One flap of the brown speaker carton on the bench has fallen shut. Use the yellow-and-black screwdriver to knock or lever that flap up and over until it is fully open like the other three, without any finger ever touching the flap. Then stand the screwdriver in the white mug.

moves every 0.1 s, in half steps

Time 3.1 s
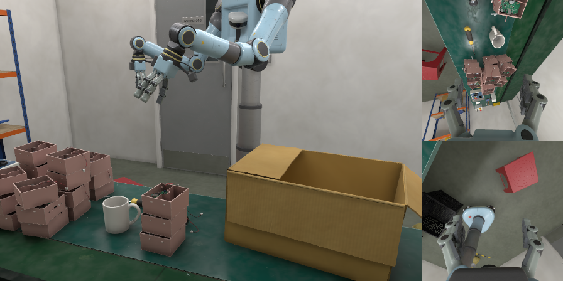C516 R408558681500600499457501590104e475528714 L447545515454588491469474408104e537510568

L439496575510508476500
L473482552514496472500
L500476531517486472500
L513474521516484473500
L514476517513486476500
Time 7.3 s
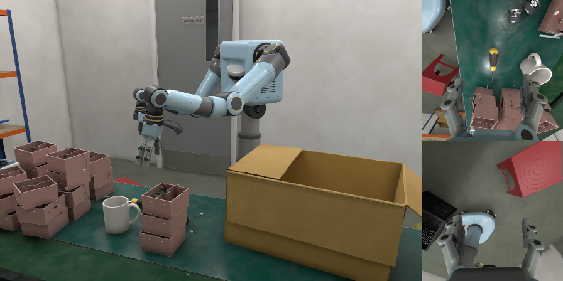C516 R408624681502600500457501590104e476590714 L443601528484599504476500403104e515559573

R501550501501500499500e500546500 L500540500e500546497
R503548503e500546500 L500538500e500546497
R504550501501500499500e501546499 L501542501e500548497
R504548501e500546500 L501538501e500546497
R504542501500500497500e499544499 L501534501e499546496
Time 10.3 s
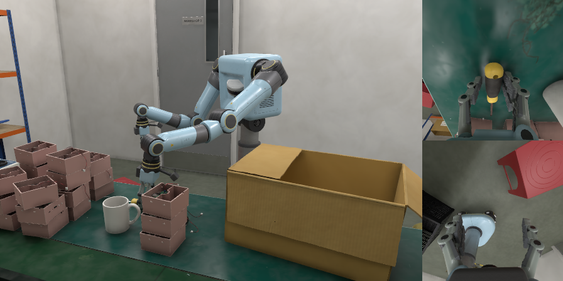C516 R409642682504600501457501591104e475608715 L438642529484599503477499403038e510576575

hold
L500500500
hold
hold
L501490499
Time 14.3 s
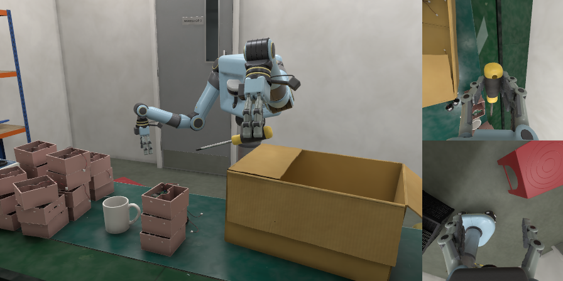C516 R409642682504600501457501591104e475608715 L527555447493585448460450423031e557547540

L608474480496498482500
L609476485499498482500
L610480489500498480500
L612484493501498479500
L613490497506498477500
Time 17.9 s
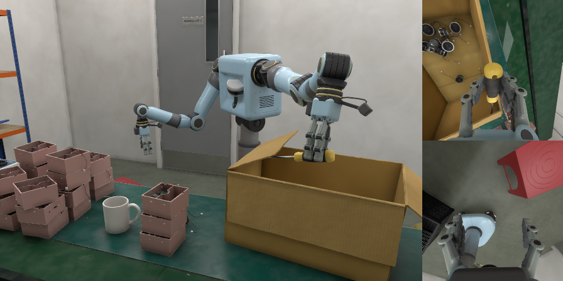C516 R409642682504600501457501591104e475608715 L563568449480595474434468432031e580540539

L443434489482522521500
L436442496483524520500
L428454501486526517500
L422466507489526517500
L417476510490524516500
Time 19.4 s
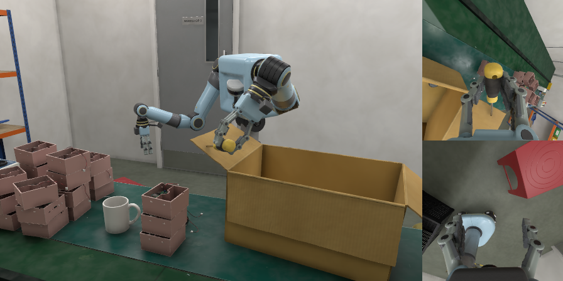C516 R409642682504600501457501591104e475608715 L504566457444580479419442495031e561548540

L448550515484524490500
L456550513486524489500
L465546510486522489500
L473536507487518490500
L483526506489514491500
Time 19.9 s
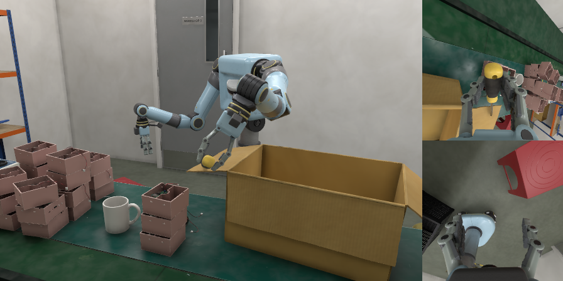C516 R409642682504600501457501591104e475608715 L494578460448583479415451518031e555554541

L492512503493508496500
hold
hold
hold
L497472506501498501500
L487450510500496503500
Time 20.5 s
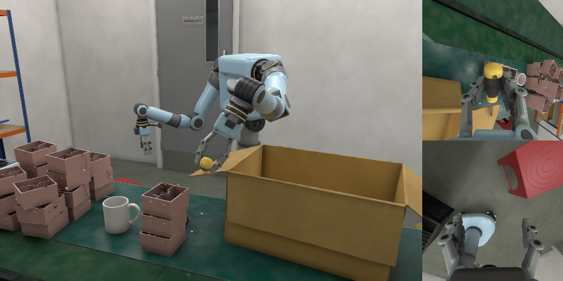C516 R409642682504600501457501591104e475608715 L493578460448583478415452520031e554554542

L456458507496496507500
L421486503493496513500
L400504498490496516500
L395506500484496516500
L400506504483496514500
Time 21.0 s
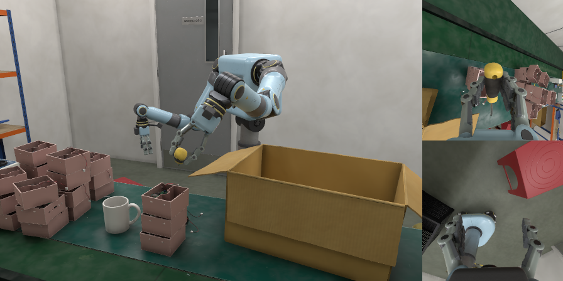C516 R409642682504600501458501591104e475608715 L474573461441576471419445521031e544555544

L400508507480498514500
L398512508477500511500
L400514512476502507500
L401516517473504504500
L404516520469506503500
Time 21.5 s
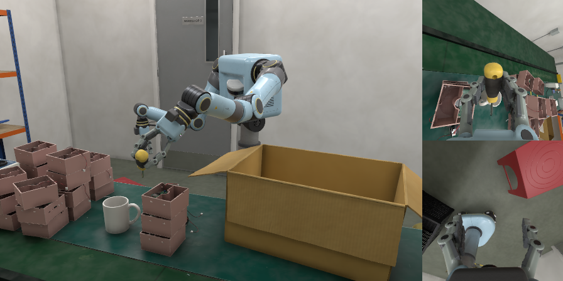C516 R409642682504600501457501591104e475608714 L448577463435564458424444533031e530558551

L408516524466508500500
L414514529466508500500
L425510530470508499500
L441508528476508499500
L466500517484506499500
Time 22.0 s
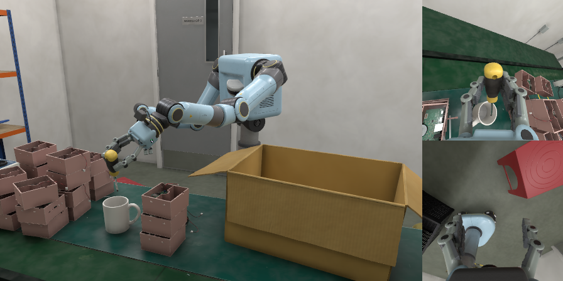C516 R409642682504600501457501591104e475608715 L427580470432551447426456551031e519562559

hold
hold
L503500500
hold
hold
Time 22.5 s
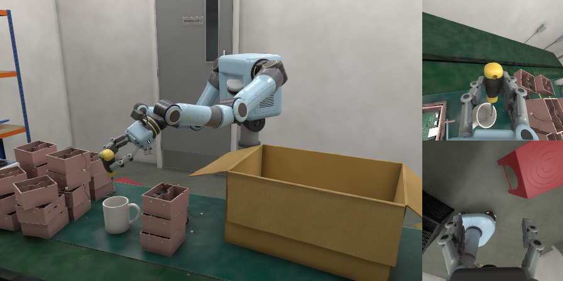C516 R409642682504600501457501591104e475608715 L426580471432550446427458553031e518562559

L501526501497500497500
L500554503494502494500
L496574510494502494500
L494572517496500496500
L494570523497500497500
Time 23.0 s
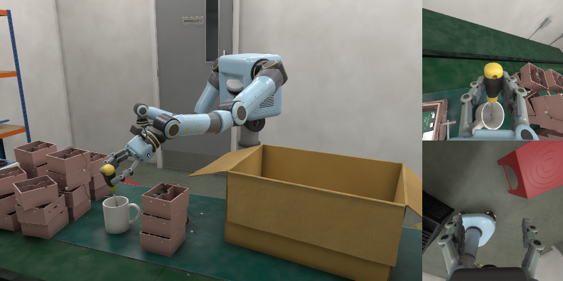C516 R409642682504600501457501591104e475608715 L425594473434551445426462555031e518566562

L493562524497500497500
L494552523
L494540520499500499500
L497526514
L499518510
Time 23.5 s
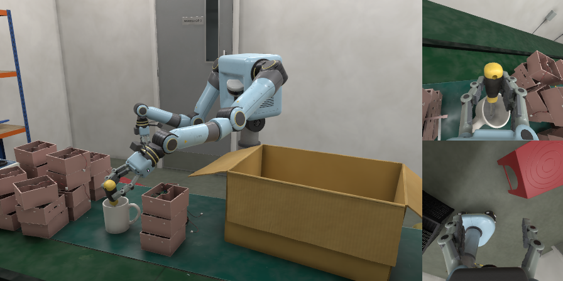C516 R409642682504600501457501591104e475608715 L423606478434551444425464556031e518572565

hold
L500504503
hold
hold
L500502500499502499538
hold
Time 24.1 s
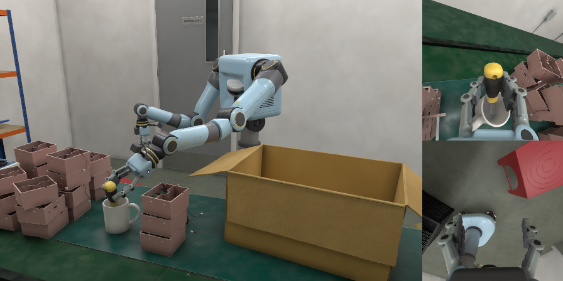C516 R409642682504600501457501591104e475608715 L423608478434551444425464556033e518572566

L501500499500500500500
hold
hold
hold
L504494504
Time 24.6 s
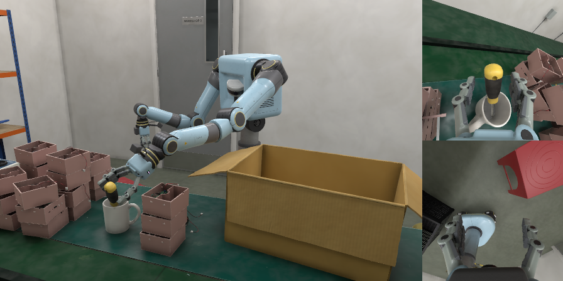C516 R409642682504600501457501591104e475608715 L423608478434551444425464556069e518572565

L513484510
L521472516501500499500
L524462521506498494500
L525450523507496490500
L527440524507496487500
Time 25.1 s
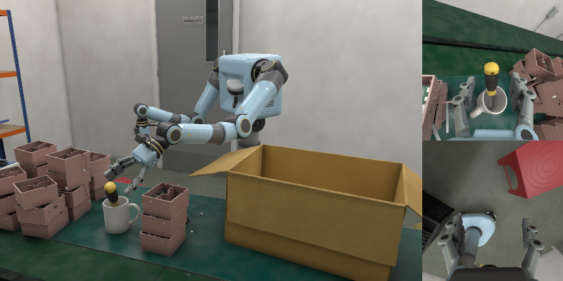C516 R409642682504600501457501591104e475608715 L428600483437555445423466554070e524580566

L527432521507496487500
L525426520506494492500
L523426517503494494500
L520434514501496496500
L514452509
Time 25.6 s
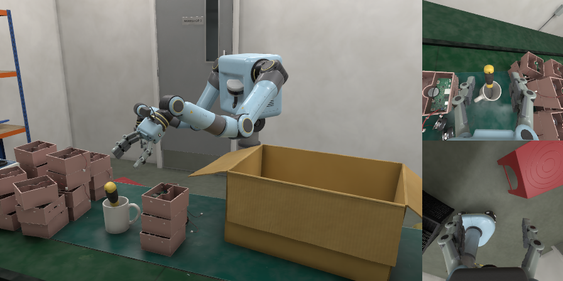C516 R409642682504600501457501591104e475608715 L434583488443561445419469550069e525579564

L507476504
hold
hold
hold
hold
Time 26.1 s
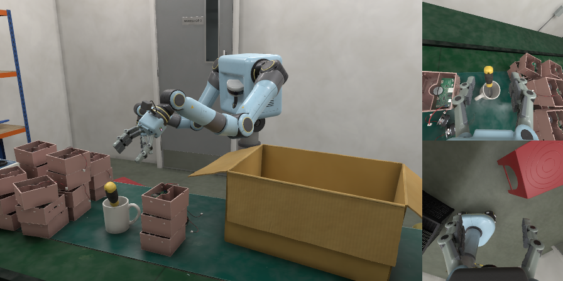C516 R409642682504600501457501591104e475608715 L435580488444561445419470549070e525578564

hold
hold
hold
hold
hold
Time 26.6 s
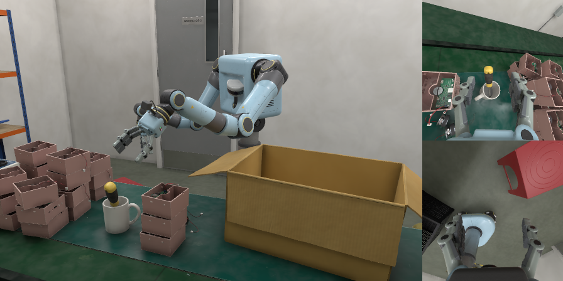C516 R409642682504600501457501591104e475608715 L435580488444561445419470549070e525578564

done
